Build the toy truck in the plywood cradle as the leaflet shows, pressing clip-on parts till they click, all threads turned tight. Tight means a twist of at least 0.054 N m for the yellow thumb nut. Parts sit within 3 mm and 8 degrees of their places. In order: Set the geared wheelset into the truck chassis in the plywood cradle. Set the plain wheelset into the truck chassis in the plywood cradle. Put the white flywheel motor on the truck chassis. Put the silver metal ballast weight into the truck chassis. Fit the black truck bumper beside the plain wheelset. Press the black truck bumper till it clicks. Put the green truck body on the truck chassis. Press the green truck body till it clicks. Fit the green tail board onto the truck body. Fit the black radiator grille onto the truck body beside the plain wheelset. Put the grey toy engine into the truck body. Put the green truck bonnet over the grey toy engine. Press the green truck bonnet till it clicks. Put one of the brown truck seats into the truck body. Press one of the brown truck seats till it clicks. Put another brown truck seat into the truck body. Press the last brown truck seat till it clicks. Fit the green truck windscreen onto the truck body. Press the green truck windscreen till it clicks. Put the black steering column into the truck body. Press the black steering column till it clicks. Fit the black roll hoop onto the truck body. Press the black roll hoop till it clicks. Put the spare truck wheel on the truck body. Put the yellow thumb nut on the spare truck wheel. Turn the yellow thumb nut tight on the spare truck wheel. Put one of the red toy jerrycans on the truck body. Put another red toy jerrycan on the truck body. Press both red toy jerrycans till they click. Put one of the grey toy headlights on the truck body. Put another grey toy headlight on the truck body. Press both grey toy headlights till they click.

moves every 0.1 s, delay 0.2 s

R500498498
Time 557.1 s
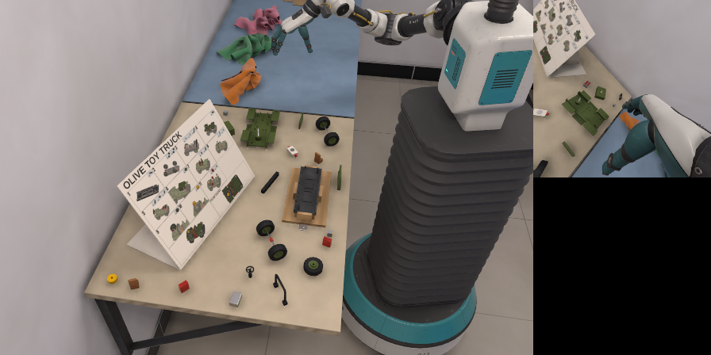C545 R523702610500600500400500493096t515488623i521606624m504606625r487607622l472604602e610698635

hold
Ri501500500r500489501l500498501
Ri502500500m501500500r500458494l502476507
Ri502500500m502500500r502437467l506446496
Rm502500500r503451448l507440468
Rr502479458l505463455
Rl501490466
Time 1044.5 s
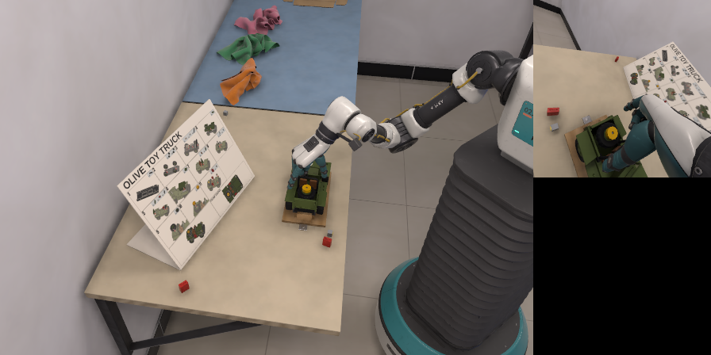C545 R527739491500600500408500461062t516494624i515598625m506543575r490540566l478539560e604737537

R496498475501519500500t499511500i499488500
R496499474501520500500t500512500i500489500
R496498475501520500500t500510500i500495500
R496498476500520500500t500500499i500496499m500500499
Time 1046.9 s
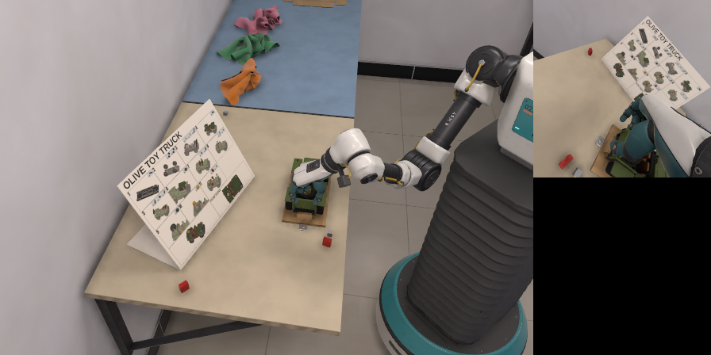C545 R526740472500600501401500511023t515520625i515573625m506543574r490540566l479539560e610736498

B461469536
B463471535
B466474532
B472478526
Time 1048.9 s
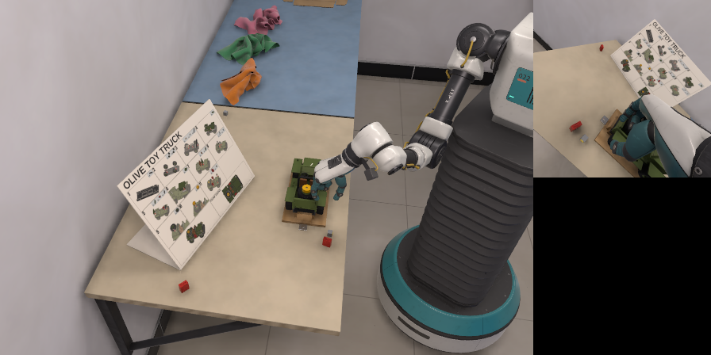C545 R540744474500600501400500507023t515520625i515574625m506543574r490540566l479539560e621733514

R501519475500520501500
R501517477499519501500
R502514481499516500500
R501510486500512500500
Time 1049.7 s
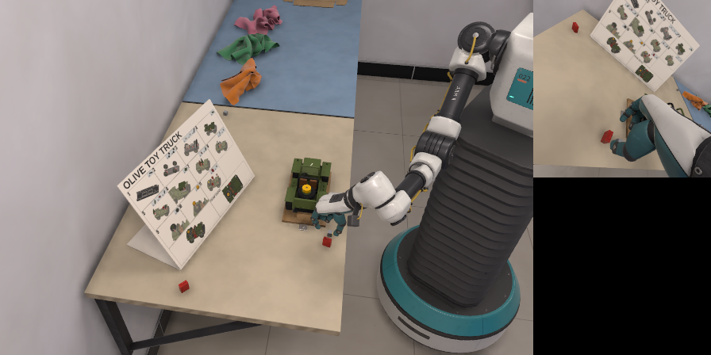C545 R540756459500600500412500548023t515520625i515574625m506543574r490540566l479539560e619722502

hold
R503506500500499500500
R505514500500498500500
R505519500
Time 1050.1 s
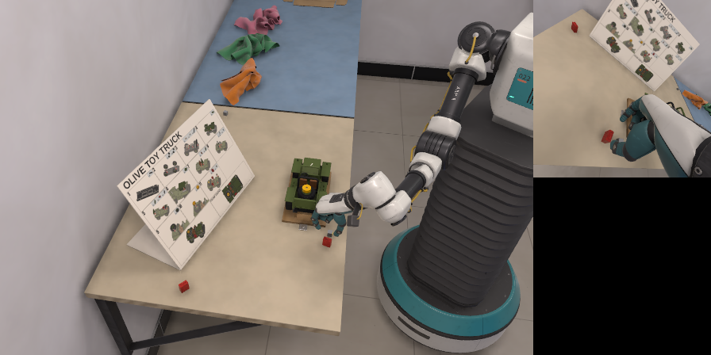C545 R540756459500600500412500548023t515520625i515574625m506543574r490540566l479539560e619722502

R503517500
R502516500
R501513500
R501508500
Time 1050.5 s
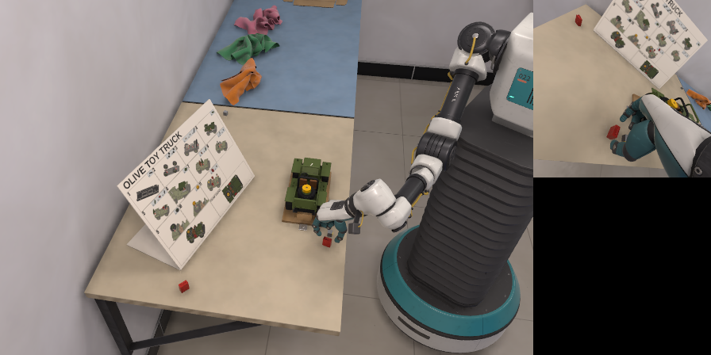C545 R541764459500600500411500546023t515520625i515574625m506543574r490540566l479539560e621724503

hold
hold
Rt501507500i500497501
hold
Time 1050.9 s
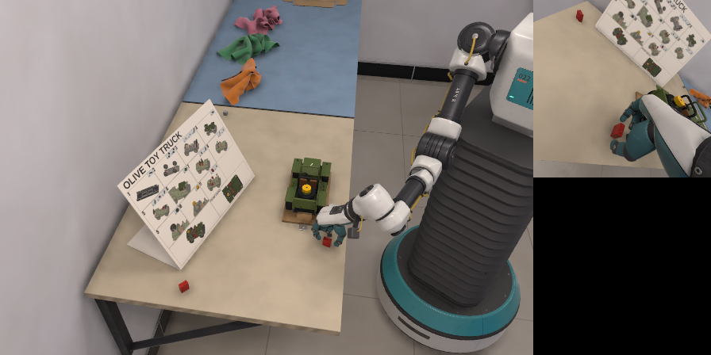C545 R541767459500600500411500546023t515520625i515574625m506543574r490540566l479539560e621725504

Rt500507500i499496500
Rt500505500i500494500
Rt500505500i500494500
Rt500505500i500494500
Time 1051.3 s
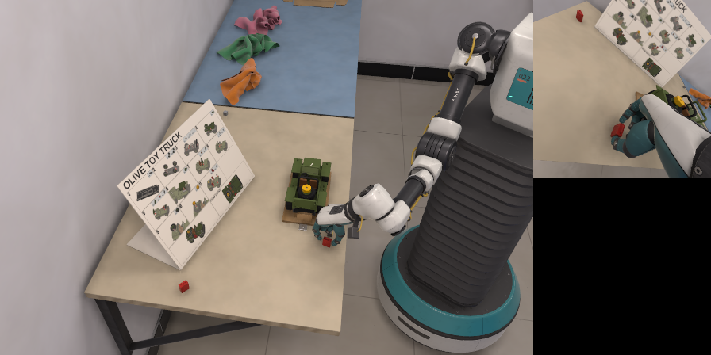C545 R541767459500600500411500546014t515527625i515570626m506543574r490540566l479539560e621725504

Rt500503500
Rt500505498i501493498m500500499r500500499
Rt501511496i502488496m500500497r500500497l500500497
Rt501515495i502485495l501500497
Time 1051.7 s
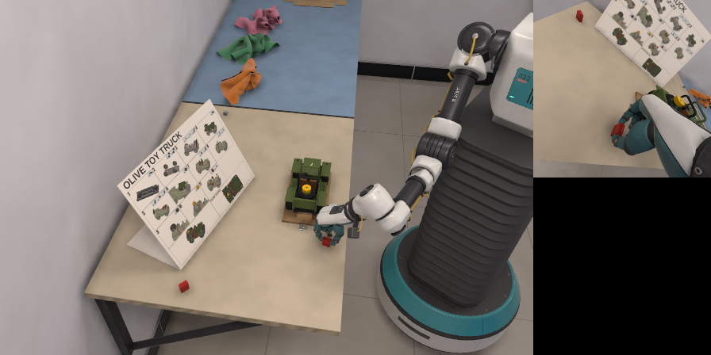C545 R541767459500600500411500546009t515530625i515566626m506543574r490540566l479539560e621725504

R501496500m500500497r500500497
R501487500m500500497r500500497l501501498
R501476500m500500497l501500498
R502470500m500500497r500500497l500500498
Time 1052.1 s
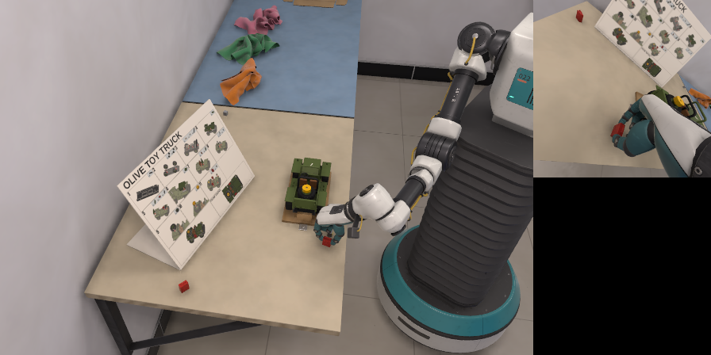C545 R541767459500600500411500546008t515531624i515564625m506543571r490540563l479539557e621725504

R502472500m500500497r500500497l500500498
R501482500
Rm500500497r500501497l500501498
hold
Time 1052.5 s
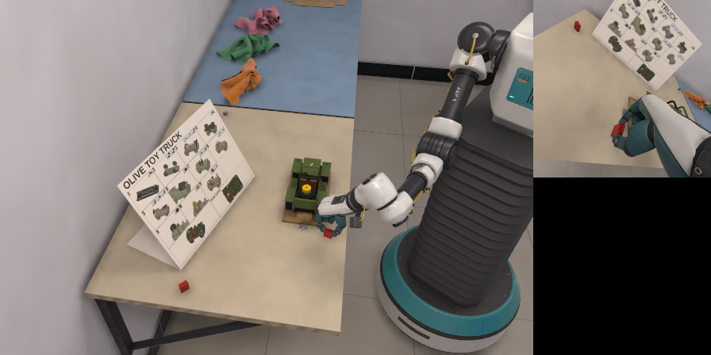C545 R541757459500600500411500546008t515531624i515564625m506543567r490540559l479540554e621723502

hold
Rm500501498r499501499l500501499
R502491501
R502480501
R501465500500499501500m500501499r500502499
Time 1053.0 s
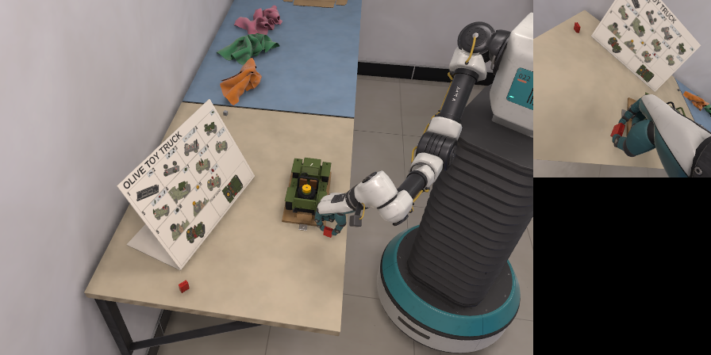C545 R541755459500600500411500546009t515531624i515564625m506544563r490541557l478541552e620723502

R501453500
R499449504500495500500
R496457511500489500500
R494472516500484500500
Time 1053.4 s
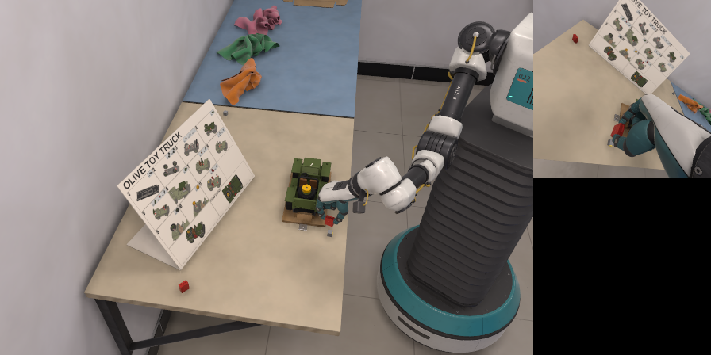C545 R541739459500600500410500543009t515531624i515564625m506545562r490543556l478542551e619719500

R493487518500481500500
R493495519500480500500
R493498520500480500500
R493498519500480500500
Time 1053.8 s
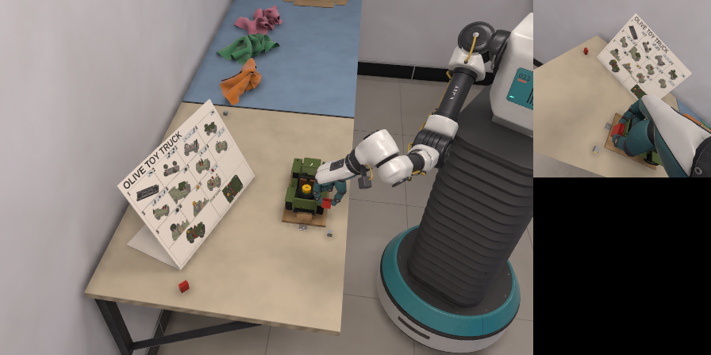C545 R538732465500600500403500523009t515531624i515564625m506545562r490543556l478542551e617722503

R493498518500480500500
R492498519500480500500
R492498519500480500500
R493499519500480500500
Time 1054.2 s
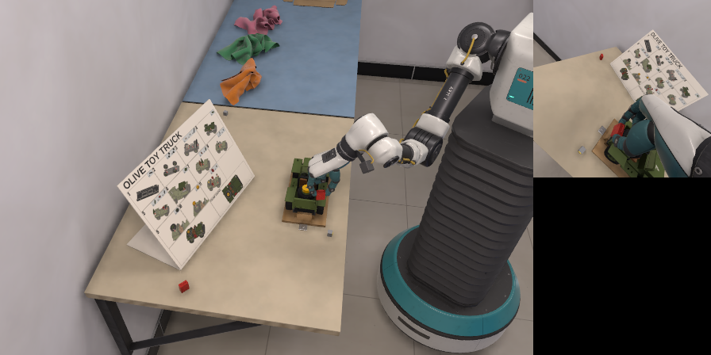C545 R535732473500600500400500495009t515531624i515564625m506545562r490543556l478542551e614728512

R493498519499480500500
R493498519499480500500
R493498519500480500500
R493498519500481500500
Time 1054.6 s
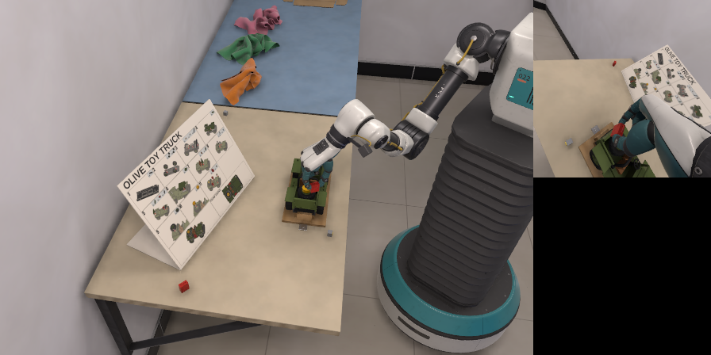C545 R531732481500600500405500467009t515531624i515564625m506545562r490543556l478542551e607731525

R493498519499481500500
R492497519499480500500
R493498519500480500500
R492498519500480500500
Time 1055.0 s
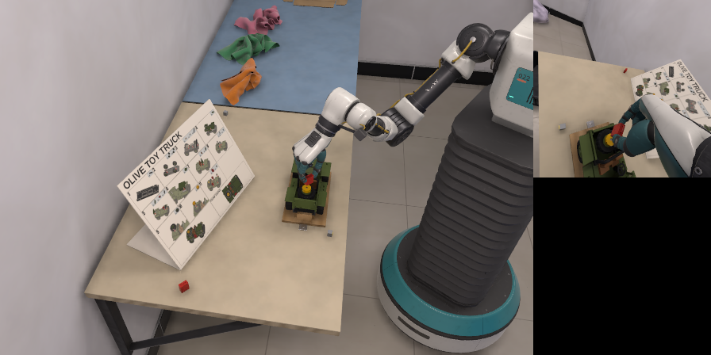C545 R528732489500600500418500443009t515531624i515564625m506545562r490543556l478542551e599731540

R493499519499480499500
R492498519499480499500
R493497519499480500500
R493498519500480500500
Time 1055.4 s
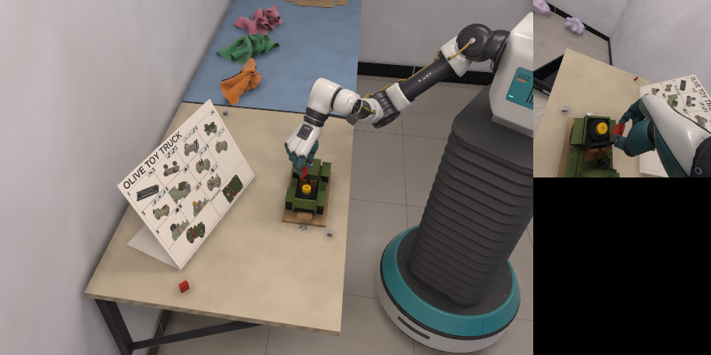C545 R524732498501600500440500420009t515531624i515564625m506545562r490543556l478542551e591724561

R493498519500480500500
R492500518499480500500
R492504518499481500500
R495515514500485500500
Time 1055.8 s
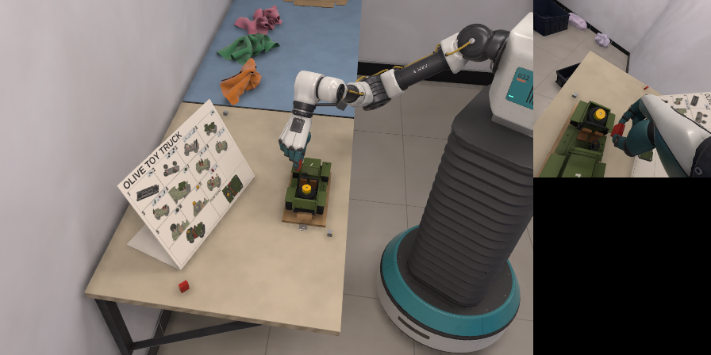C545 R521733505501600500465500406009t515531624i515564625m506545562r490543556l478542551e586717571

R498528508500492500500
R501534502
R502530500
R502519500500500500500
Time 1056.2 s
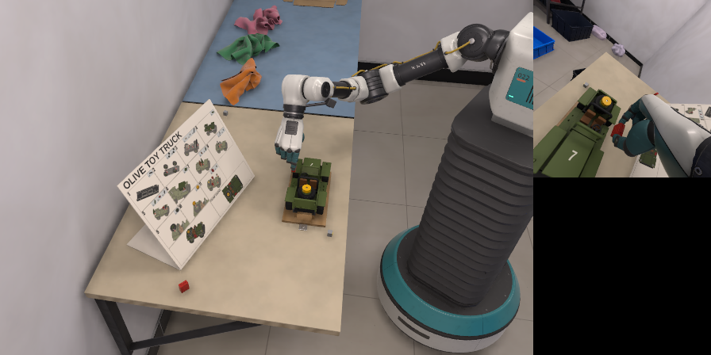C545 R519743509501600500478500402009t515531624i515564625m506545562r490543556l478542551e587717573

hold
hold
hold
R502499500
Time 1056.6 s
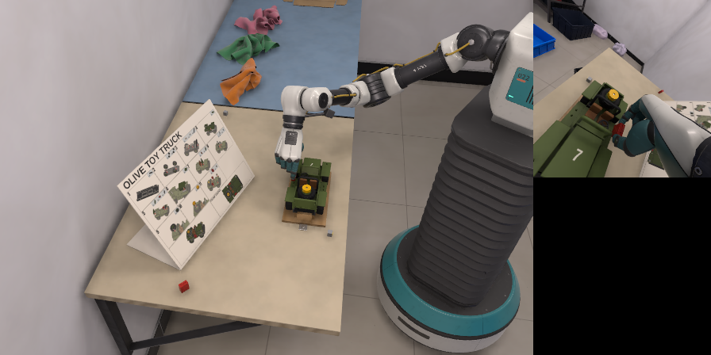C545 R520748509501600500478500402009t515531624i515564625m506545562r490543556l478542551e588719573

R502500499
R502503499
R501505500
R501508500
R501507500
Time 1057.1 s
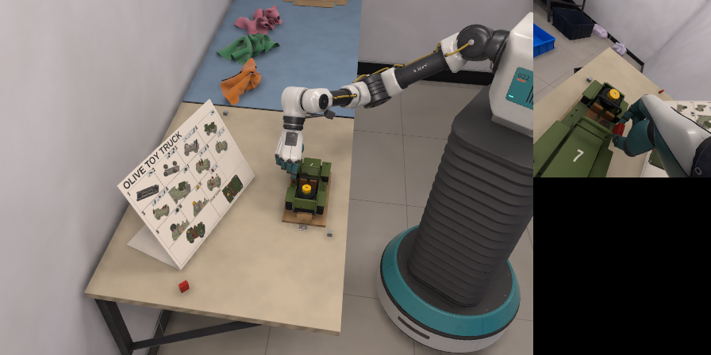C545 R520750509501600500478500402009t515531624i515564625m506545562r490543556l478542551e588720573

R502504500
hold
hold
hold
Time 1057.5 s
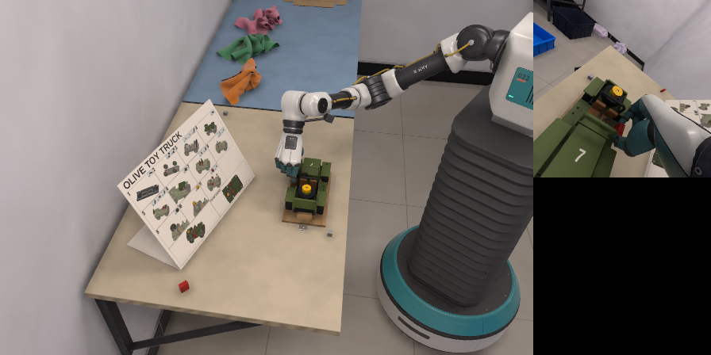C545 R520752509501600500478500402009t515531624i515564625m506545562r490543556l478542551e589720573

hold
R501499500500499500500
R500500501
R501501500500499500500
R501502500
R502503500
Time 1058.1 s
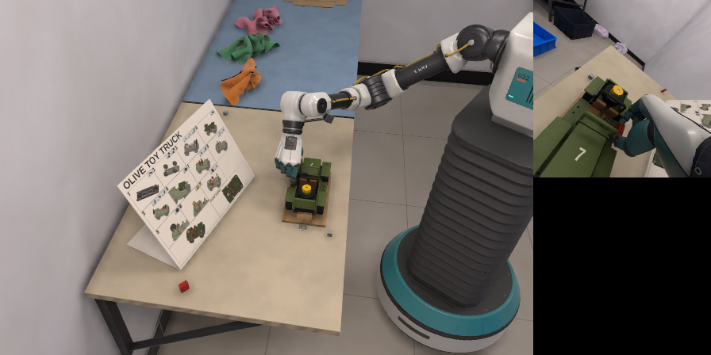C545 R519753509502600500479500402009t515531624i515564625m506545562r490543556l478542551e589720572

R501504500
hold
hold
hold
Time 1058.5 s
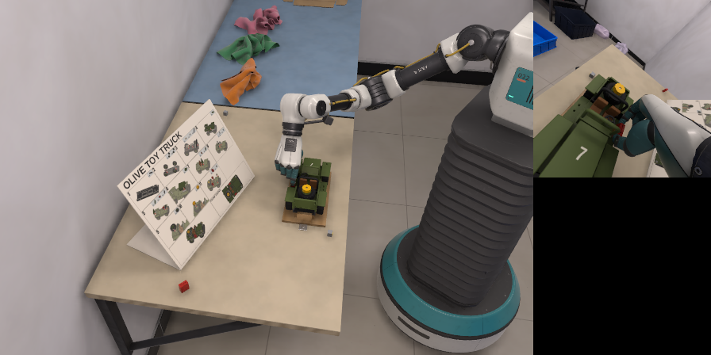C545 R519755509501600500480500402009t515531624i515564625m506545562r490543556l478542551e589721572

Rt501511497i502490498
Rt500504499i500497499
Rt500499500i500501500
R502499500t500497500i500503500
